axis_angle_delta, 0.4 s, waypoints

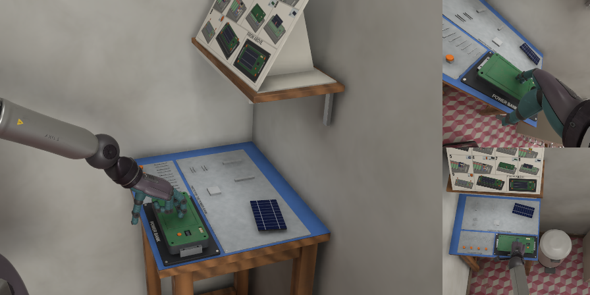R 478 -24 49, 1 0 -100, 95 -31 1, 96, tips 15 -10 123, 24 104 125, 5 101 125, -10 40 66, -21 39 59. Base. Camera -9 -928 771, 53 71 -47, 80 -60 0

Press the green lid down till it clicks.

position: 2.1 -1.3 1.9; rotation: 0.19 0.95 -0.26 4.4; gripper: 7.6; thumb: 0.0 1.6 0.2; index: 0.0 -0.9 0.1; middle: 0.1 -0.7 0.0; ring: 0.0 0.0 0.0; little: 0.0 0.0 0.0
base: 0.1 0.0 0.0
